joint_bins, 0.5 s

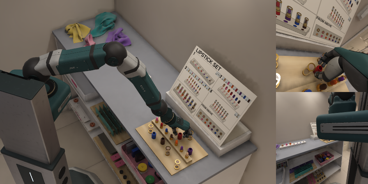R joints 72 65 88 -10 8, 272 -597 44, 8 2 -100, 19 -98 0, 26, tips 15 27 124, 24 67 125, 6 68 125. Torso joints 779. Base. Camera -798 -753 1401, 66 24 -71, 35 -94 1

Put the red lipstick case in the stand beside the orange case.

128 129 127 127 128 47 128 131 128 128 125 128 128 125 128 128 128 128 128
